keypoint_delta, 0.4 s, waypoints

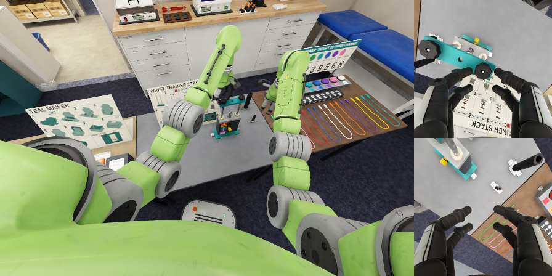R 313 542 503, 2 99 11, 50 -11 86, 40, tips 19 -28 147, 18 28 147, -18 28 147, -18 -28 146. L 71 492 516, 0 100 0, -80 0 -60, 38, tips 19 27 146, 18 -27 147, -18 -27 147, -18 27 147. Base. Camera 806, 0 87 50, 100 0 0

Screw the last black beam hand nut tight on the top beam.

R499500500503500504499501496t500499499i500500500m500501500r500500500 L494500493523499477478499523t500501500i500500500m500500500r500500500 B500500501
